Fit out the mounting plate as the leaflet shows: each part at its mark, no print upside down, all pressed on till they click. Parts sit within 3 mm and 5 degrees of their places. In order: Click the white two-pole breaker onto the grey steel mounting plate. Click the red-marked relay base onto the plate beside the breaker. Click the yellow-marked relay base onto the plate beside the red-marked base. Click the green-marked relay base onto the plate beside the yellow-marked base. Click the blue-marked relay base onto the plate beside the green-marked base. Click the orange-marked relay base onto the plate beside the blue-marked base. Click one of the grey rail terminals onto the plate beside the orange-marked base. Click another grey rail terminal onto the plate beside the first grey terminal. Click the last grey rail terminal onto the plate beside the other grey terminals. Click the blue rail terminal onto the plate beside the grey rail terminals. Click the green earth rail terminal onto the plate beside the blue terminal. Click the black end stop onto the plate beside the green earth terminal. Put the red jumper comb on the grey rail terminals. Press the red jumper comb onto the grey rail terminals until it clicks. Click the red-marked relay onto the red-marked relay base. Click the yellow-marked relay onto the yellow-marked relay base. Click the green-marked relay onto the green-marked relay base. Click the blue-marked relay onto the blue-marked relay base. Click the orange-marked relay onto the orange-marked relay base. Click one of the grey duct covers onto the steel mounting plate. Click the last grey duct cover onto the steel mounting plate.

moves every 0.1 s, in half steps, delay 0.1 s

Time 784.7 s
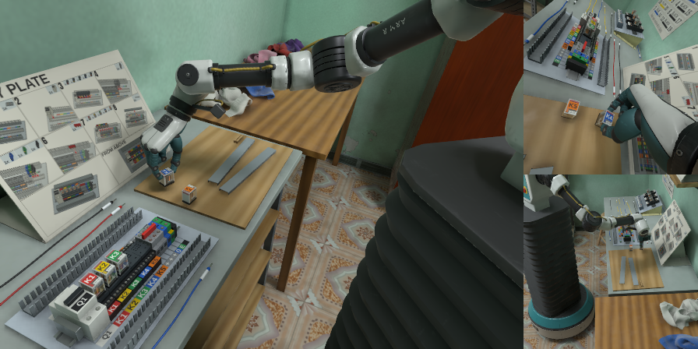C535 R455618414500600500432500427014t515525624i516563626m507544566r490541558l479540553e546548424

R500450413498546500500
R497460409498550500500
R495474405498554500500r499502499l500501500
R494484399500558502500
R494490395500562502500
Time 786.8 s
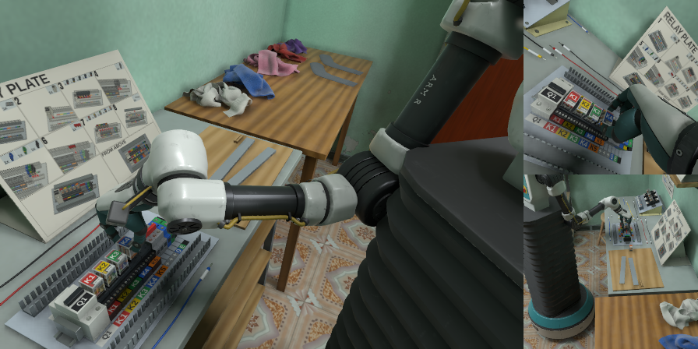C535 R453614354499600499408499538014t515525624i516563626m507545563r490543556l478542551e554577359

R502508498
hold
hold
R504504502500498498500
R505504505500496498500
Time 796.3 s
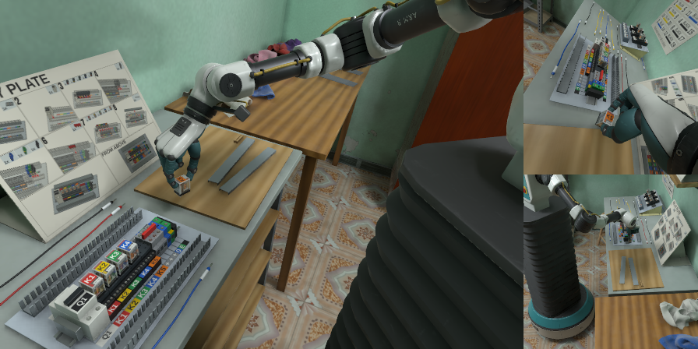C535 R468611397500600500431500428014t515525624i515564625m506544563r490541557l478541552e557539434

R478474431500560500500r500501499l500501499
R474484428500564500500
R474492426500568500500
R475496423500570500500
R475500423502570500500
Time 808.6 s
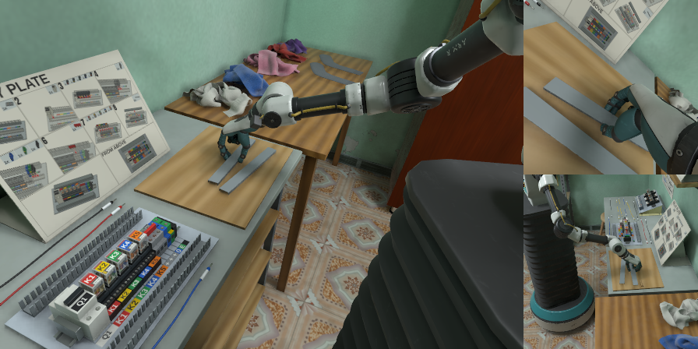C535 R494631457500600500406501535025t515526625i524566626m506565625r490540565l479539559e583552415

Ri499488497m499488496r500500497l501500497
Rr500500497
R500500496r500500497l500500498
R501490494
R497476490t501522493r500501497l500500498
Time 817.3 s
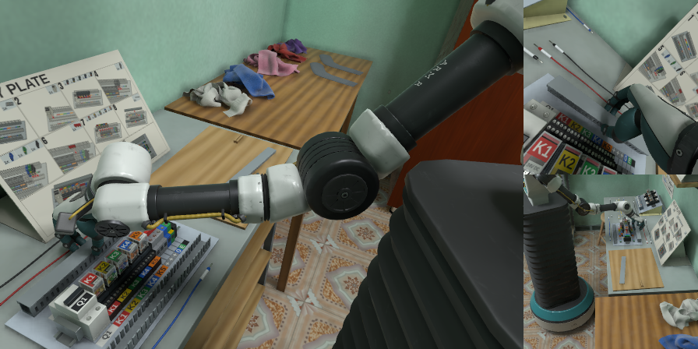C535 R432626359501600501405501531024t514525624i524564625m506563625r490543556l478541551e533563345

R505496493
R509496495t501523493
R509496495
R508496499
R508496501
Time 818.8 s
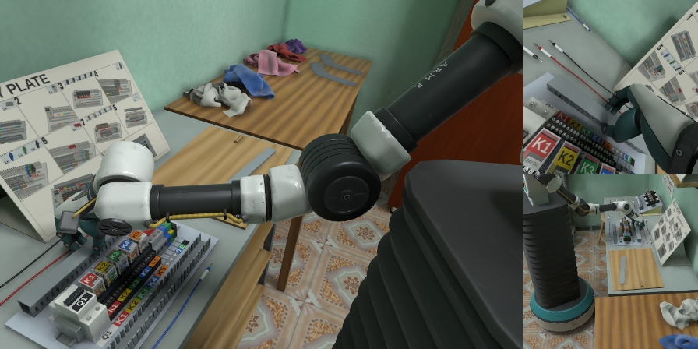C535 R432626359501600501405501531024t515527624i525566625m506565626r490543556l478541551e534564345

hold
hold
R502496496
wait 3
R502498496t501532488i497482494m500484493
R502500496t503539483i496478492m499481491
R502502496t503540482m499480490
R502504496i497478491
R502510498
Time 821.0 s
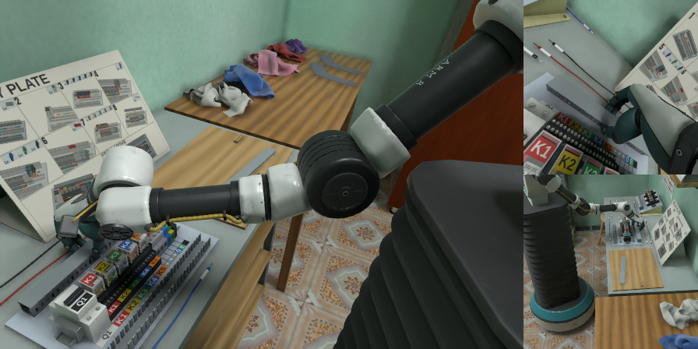C535 R432627359500600501405500531026t515523625i524564625m506563624r490543556l478541551e532563345

R510484501t500492499i500509499m500510500r500499502l500499501
R517468510t500493500i500511500m500511501r500497503l501497503
R529448530500502500500t500497500i500506501m500507501r500498506l501498505
R542438549500504500500t500501500r500499504
R560448570500506500500
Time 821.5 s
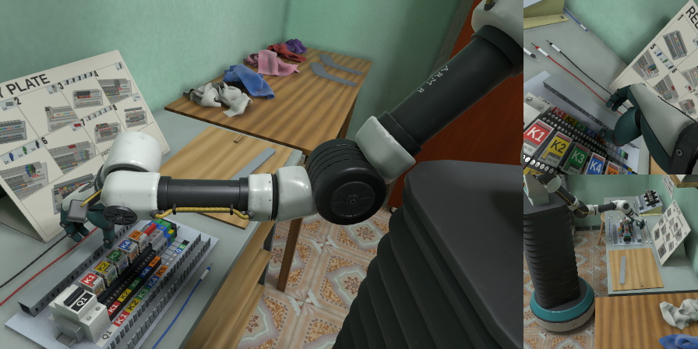C535 R436621363501600501405501532044t514516624i524575625m506575625r490540561l479539555e537566346

R576468588500506500500r500500502l500500502
R585486597500506500500t500501500
R587492599500506500500r500500502l500500502
R585496597500506498500r500500502
R587496599500506498500r500500502l501500502
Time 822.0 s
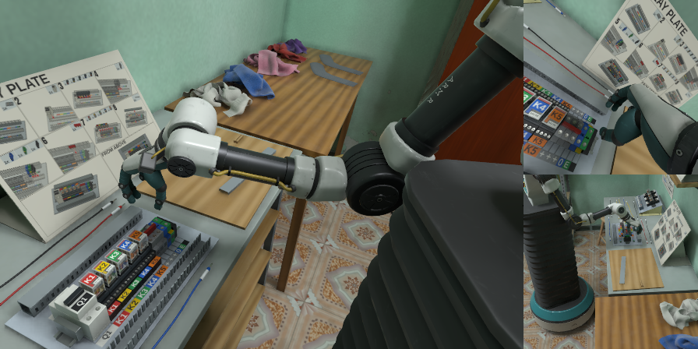C535 R455615386500600500407500537042t515518624i524575626m506575625r490540564l478539558e555575362

R587496599500506500500r500500502
R585496599500506500500l500500501
R587498599500506500500
R585498599500506500500
R587498599500508500500
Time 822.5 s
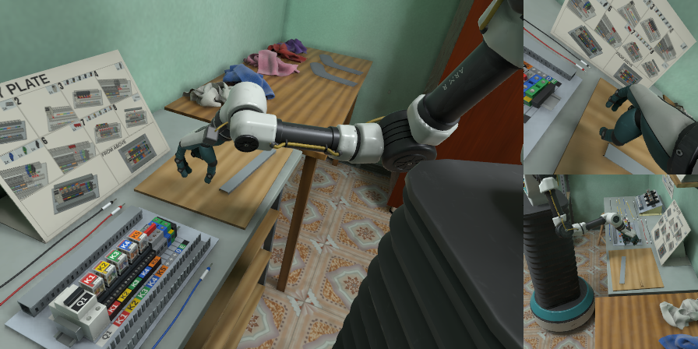C535 R477615412500600500409500542042t515518624i524575626m506575625r490540566l479539560e577571390

R585496599500508500500
R585498599500506500500
R581502594500506500500
R573518583500506500500
R560536568
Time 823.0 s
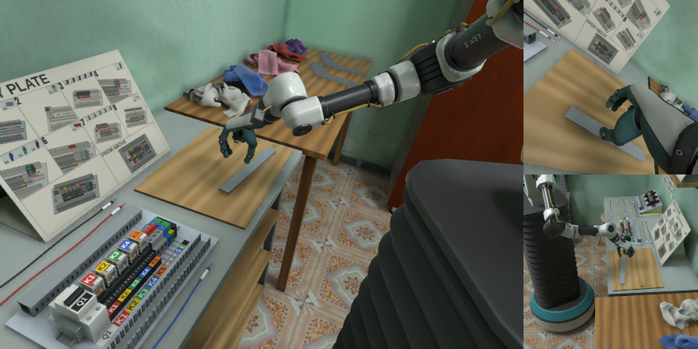C535 R499616437500600500412500547042t515518624i524575626m506575625r490540566l478539560e596543420

R543538547500504500500
R527530529
R512516514
hold
hold
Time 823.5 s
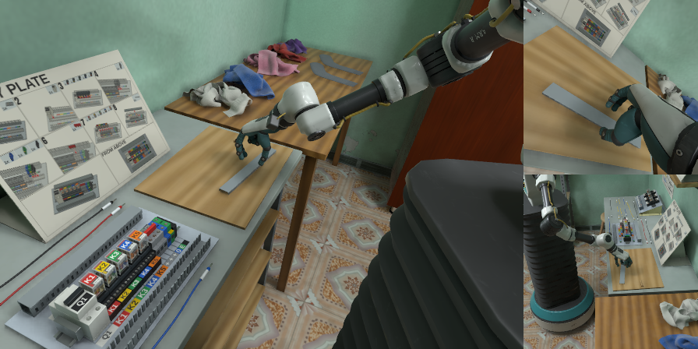C535 R507624447500600500413500549042t515518624i524575626m506575625r490540566l478539560e599538423

hold
R498512498500500498500t500503500i500498500m500499500
R498526498t501507499i499496499m500497499r500500498l501501498
R498530496498500498500t500501500i500500499m500499500r499500500l501500500
R498524496i500501500r500500501
R498516498t500497501m500501501r500500501l500500501
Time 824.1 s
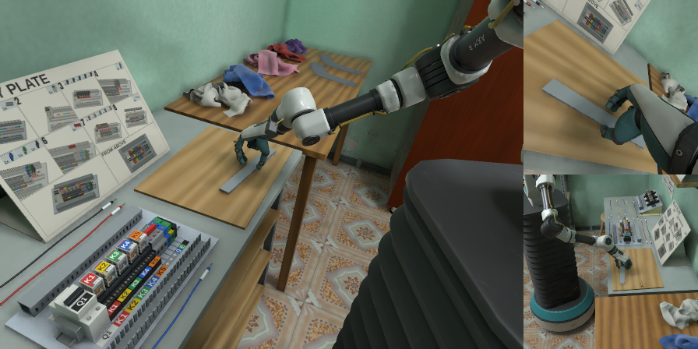C535 R507629447501600499413501549035t515523624i523572625m506573624r490540565l479539559e599545419

R500510498
R500504498
hold
Ri500502501m500501501
hold
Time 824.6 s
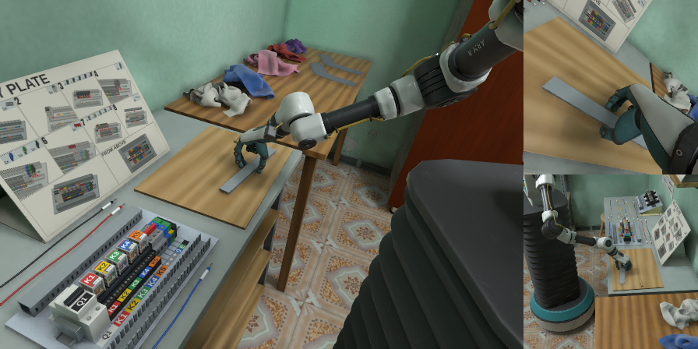C535 R507631447501600499413501549038t515520625i523572625m506573625r490540566l479539560e598548417

Rm500502501
R502504498t500513500i500489500m500489500
R502502498500500500500i500488500m500488500
Rt500513500i500487500m500487500
R504504496500500498500t501508497i500498498m500498498r500500499l500500499
Rt502516494i499495497m500495496r500500497l500500497
R504504496t502523491i498491496m499492495l501500497
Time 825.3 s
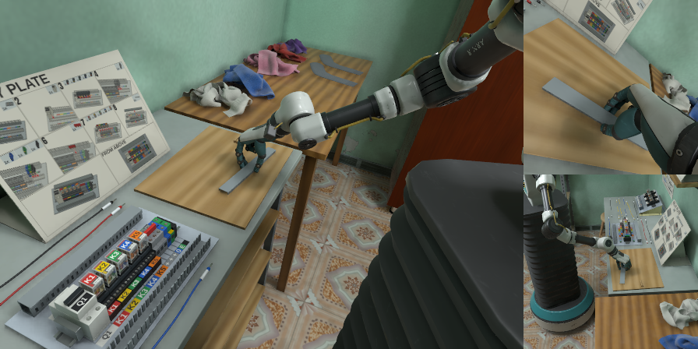C535 R506630447500600500412500548025t515526626i524566627m506566627r490540566l479539560e598548417

Rt502521493r500500497
Rt502521494i499488497m499489496r500500497l501501497
Rt502520494
R502500498r500500497l500500498
R503490492500502498500i498489497r500500497l500500498
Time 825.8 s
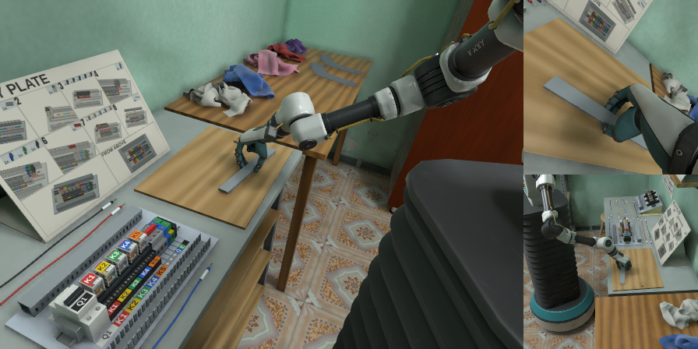C535 R506631447500600500412500548024t515528624i524567625m506567625r490540561l479540555e599548417

R506476483500504498500
R506456462500506500500r500501498l500501498
R511444439500510500500
R515456411500516500500
R519474391500520500500r499501499l500501499
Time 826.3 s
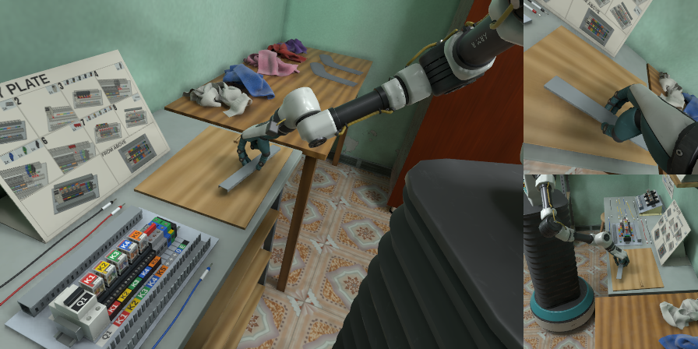C535 R508624440500600500415500552024t515528624i523567625m506566625r490541558l479541552e602540421

R520488380500522500500
R520494380500522500500
R517496391500520498500r500501499
R513498409500516498500
R508498436498510500500
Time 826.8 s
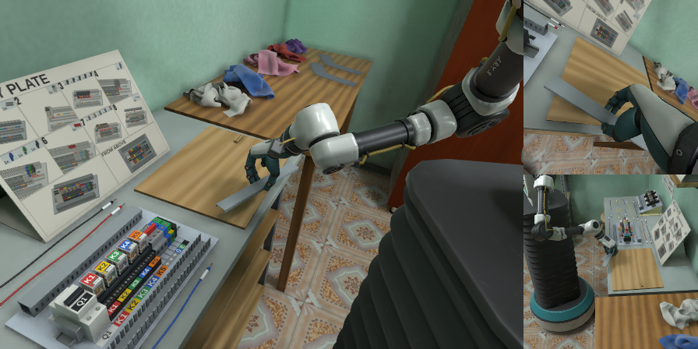C535 R514620412500600500426500567024t515528624i523567625m506566625r490542557l478542551e612559401

R504500462498506500500
R502500484
hold
hold
hold
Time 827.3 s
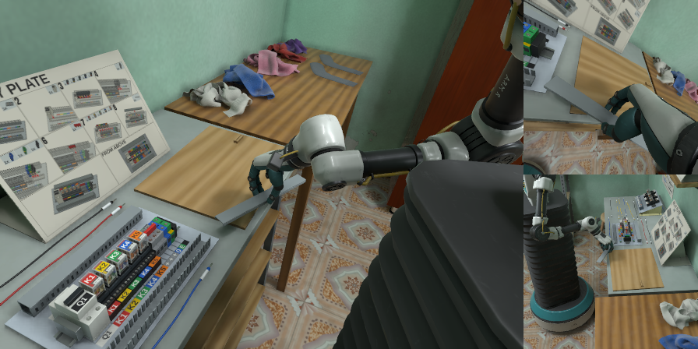C535 R515621403500600499430501571024t515528624i523567625m506566625r490542556l478542551e613567388

R498496496
B501501503
Rt501521493 B504505515
B507511531
B510516545
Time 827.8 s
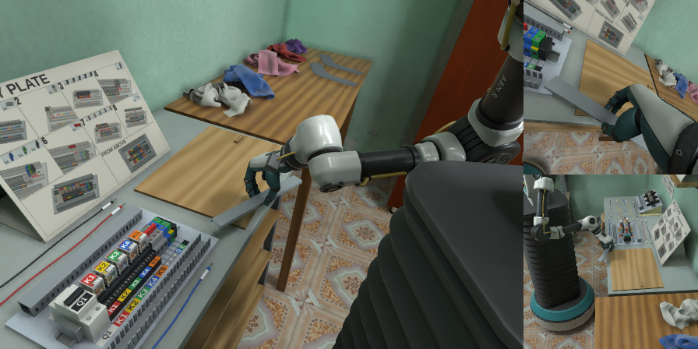C535 R512620399500600499427501569024t515528624i523567625m506566625r490542556l478542551e611567388

B512519557
B514522565
B515524568
B515523567
B513521561
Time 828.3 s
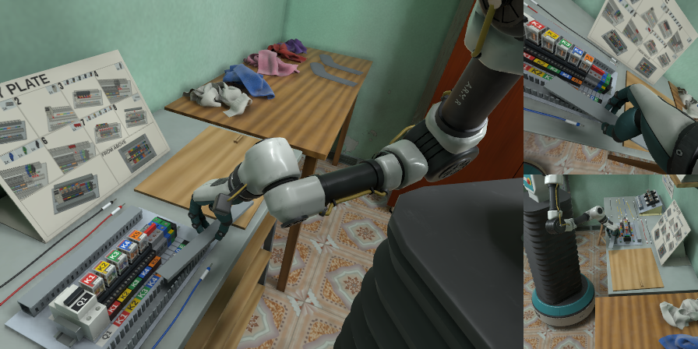C535 R486620367501600500414501551024t515528624i523567625m506566625r490542556l478542551e587567379

B511518552
B509513540
B505508524
hold
hold
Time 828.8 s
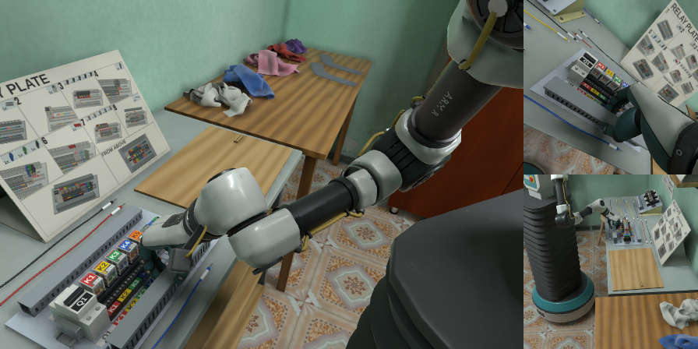C535 R473621343501600500407501537024t515528624i523567625m506566625r490542556l478542551e569566370

R502502502 B500500500
R496506500
R495508495502500502500
R495506495
R496504498
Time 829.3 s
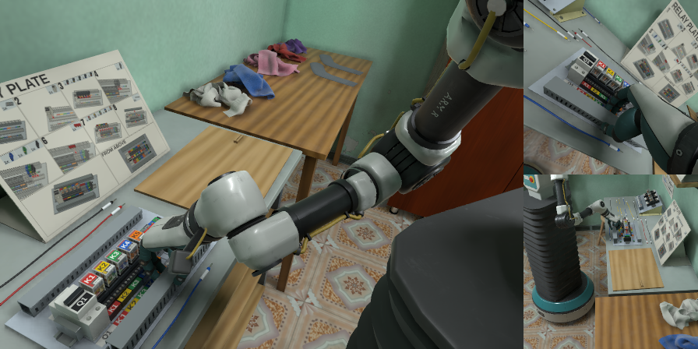C535 R473622343500600500407500537024t515528624i523567625m506566625r490542556l478542551e569567368

hold
hold
hold
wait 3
R498498496
hold
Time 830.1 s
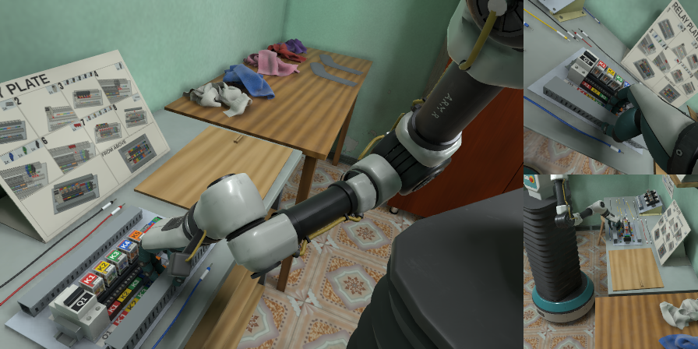C535 R473623344500600500407500537024t515528624i523567625m506566625r490542556l478542551e569567368

hold
R498498498
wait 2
R498502496
R497504494502500498500
R497504494
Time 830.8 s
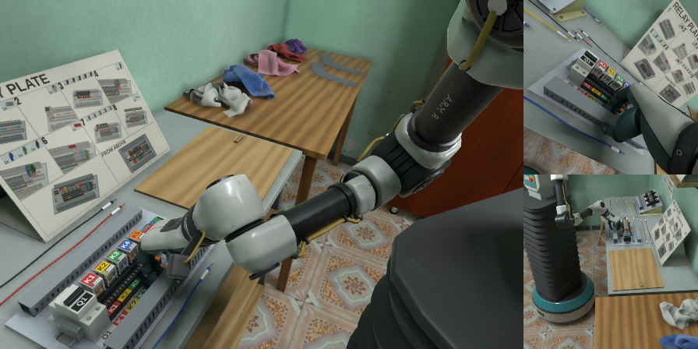C535 R472623343500600500407500537024t515528624i523567625m506566625r490542556l478542551e569568367

hold
R498504498
R500510498
R500508498
hold
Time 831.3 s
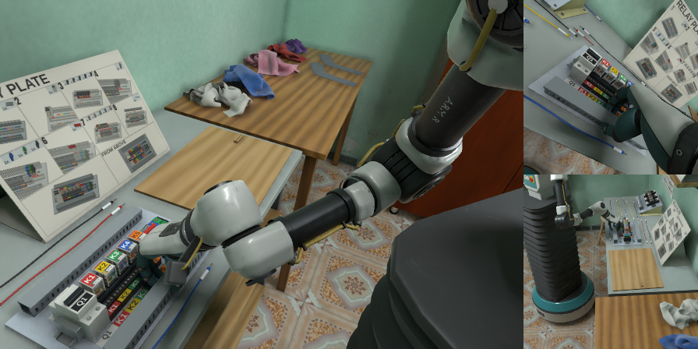C535 R472625343500600501407500537024t515528624i523567625m506566625r490542556l478542551e569569365

hold
R498500496t502525491i499486496m500488495
R498502498t504537484i498480493m500482492
R498502498t504539482i497479492m500481491
R498504498t505540481i497479492m499481491
R498512496m498481492
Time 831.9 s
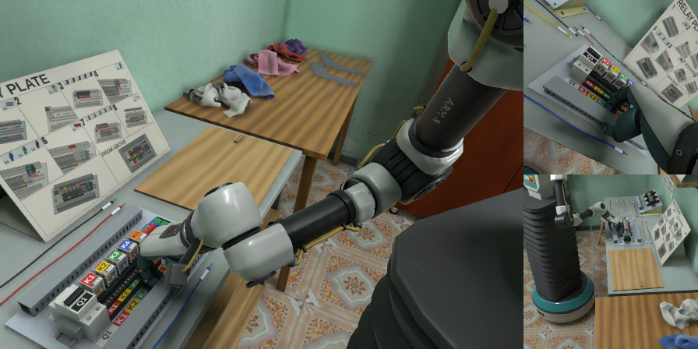C535 R472626343500600501407500537023t514528624i524566625m507566625r490542556l478542551e569569365

R500520496
R500528498
R500534498
R500534498
hold
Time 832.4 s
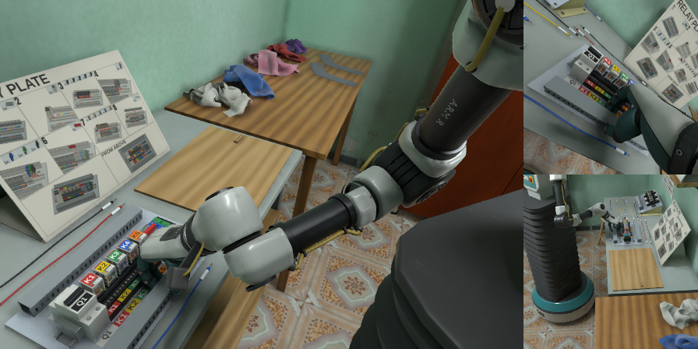C535 R472627343499600501407498537023t513527624i523564624m506564624r490542556l478542551e569570363

hold
hold
R502518498t503523493i499490497m500491497
R504512498t500501500i500500501m500499500
R502506498t500498500i500502500m500502500
R504500498t500497500i500504500m500504500
